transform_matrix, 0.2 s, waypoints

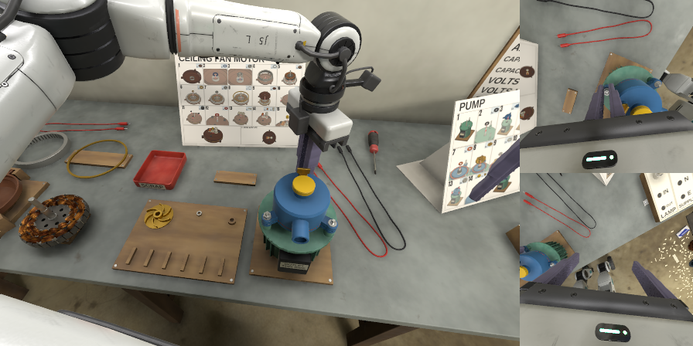R 380 -280 308, 0 0 -100, -50 -86 0, 128. L 505 16 185, 0 0 -100, -78 -62 0, 12. Base. Head 15 48. Camera 146 21 560, 65 17 -74, 26 -97 0
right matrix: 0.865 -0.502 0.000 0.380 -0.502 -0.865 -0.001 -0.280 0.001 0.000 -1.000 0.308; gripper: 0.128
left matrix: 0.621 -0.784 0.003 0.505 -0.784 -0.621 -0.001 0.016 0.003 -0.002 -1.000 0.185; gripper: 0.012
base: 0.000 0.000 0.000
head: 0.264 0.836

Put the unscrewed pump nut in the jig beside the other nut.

right matrix: 0.864 -0.503 0.000 0.379 -0.503 -0.864 0.015 -0.281 -0.007 -0.013 -1.000 0.308
left matrix: 0.833 -0.554 0.003 0.507 -0.554 -0.833 0.000 0.019 0.003 -0.002 -1.000 0.185; gripper: 0.000
head: 0.266 0.835
